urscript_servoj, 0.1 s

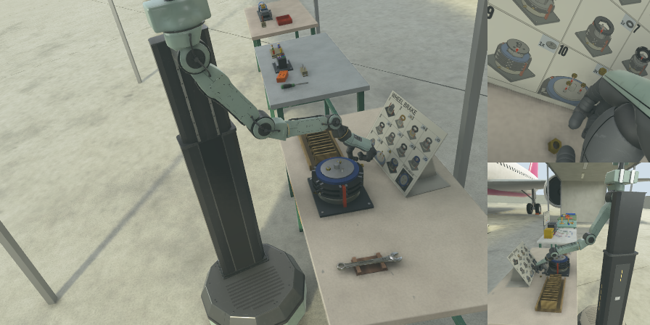R joints -90 23 54 -26 -48 45, 129 635 33, 1 0 -100, 53 85 0, 14, tips 22 33 128, 23 80 131, 8 53 90, -13 48 79. Torso joints 836. Base. Camera 1421 -209 1156, -81 18 -56, 34 92 -19
servoj([-1.5732, 0.4072, 0.9455, -0.4530, -0.8361, 0.7785])
rq_move(223)
set_thumb([0.022, 0.033, 0.128])
set_index([0.023, 0.080, 0.131])
set_middle([0.008, 0.053, 0.090])
set_ring([-0.013, 0.048, 0.079])
set_torso([0.836])
set_base([0.000, 0.000, 0.0000])

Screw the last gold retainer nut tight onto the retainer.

servoj([-1.5732, 0.4102, 0.9326, -0.4569, -0.8273, 0.7852])
rq_move(222)
set_thumb([0.022, 0.032, 0.129])
set_middle([0.008, 0.053, 0.089])
set_base([0.000, 0.000, 0.0001])
